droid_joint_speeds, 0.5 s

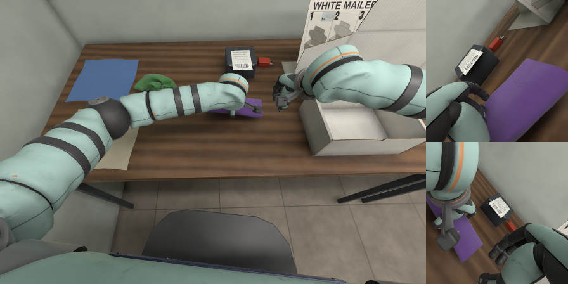R joints 70 62 -61 125 76 -91 96, 477 -136 173, -1 0 -100, 98 20 0, 23, tips 13 21 104, 18 57 106, 3 57 105. L joints 67 21 -66 84 53 -92 99, 549 -22 51, 1 0 -100, -100 7 -1, 43, tips 14 -5 96, 12 -84 98, 5 -38 53. Torso joints 239. Base. Head 6 54. Camera 132 6 565, 47 6 -88, 10 -100 -1

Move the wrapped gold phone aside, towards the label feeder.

[0.00, 0.00, 0.00, 0.00, 0.00, 0.00, 0.00, 0.72, 0.000, 0.000, 0.000, 0.000, 0.000, 0.000, 0.000, 0.000, 0.000, 0.03, -0.09, -0.01, -0.29, -0.07, 0.24, -0.18, 0.65, 0.000, 0.000, 0.000, 0.000, 0.000, 0.000, 0.000, 0.000, 0.000, 0.000, 0.000, 0.000, 0.000, 0.00, 0.00]
